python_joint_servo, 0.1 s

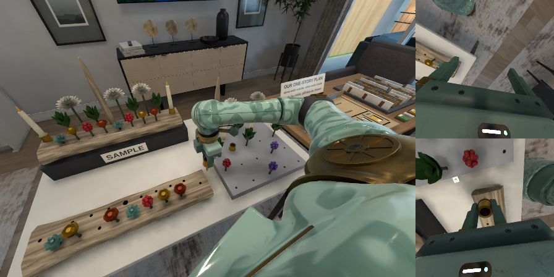R joints 53 65 -61 121 106 -109 16, 373 -307 133, 0 0 -100, -94 33 0, 29. L joints 137 90 -118 122 144 -128 79, 326 424 309, 0 0 -100, 0 100 0, 110. Torso joints 398. Base. Head -43 44. Camera 106 -56 606, 52 -49 -70, -68 -73 0
right.servo_j([0.917, 1.141, -1.070, 2.110, 1.845, -1.899, 0.274])
right.gripper.move(0.029)
left.servo_j([2.387, 1.572, -2.055, 2.138, 2.510, -2.237, 1.382])
left.gripper.move(0.110)
torso.move(0.398)
base.move(0.000, 0.000, 0.000)
head.move(-0.753, 0.773)

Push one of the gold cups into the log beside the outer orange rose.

right.servo_j([0.923, 1.032, -1.115, 2.105, 1.802, -1.925, 0.377])
right.gripper.move(0.025)
head.move(-0.752, 0.773)
